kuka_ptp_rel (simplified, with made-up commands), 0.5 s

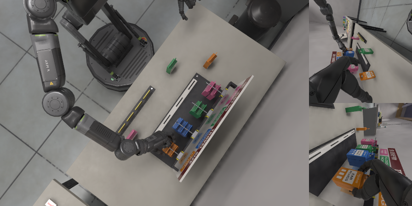R joints 60 46 -70 52 133 -43 -138, 649 -339 182, 75 2 -66, -4 100 -1, 54, tips 15 12 125, 23 81 126, 6 80 126, -10 43 56, -22 42 51. L joints 6 81 -36 130 67 -20 -60, 359 242 202, 66 0 -75, 0 100 0, 96, tips 15 12 123, 24 -106 124, 7 -107 125, -10 -40 65, -21 -39 59. Torso joints 393. Base. Camera 572 -341 1302, -8 11 -99, 80 60 0

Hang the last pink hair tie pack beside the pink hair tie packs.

R: GRIP(62.8)
R: SET_thumb({thumb_x 0.3, thumb_y -5.8, thumb_z 0.2})
R: SET_index({index_x -0.2, index_y 5.1, index_z 0.0})
R: SET_middle({middle_x 0.0, middle_y 5.3, middle_z 0.3})
R: SET_ring({ring_x 0.5, ring_y -0.5, ring_z 3.5})
R: SET_little({little_x -0.7, little_y -1.2, little_z 3.3})
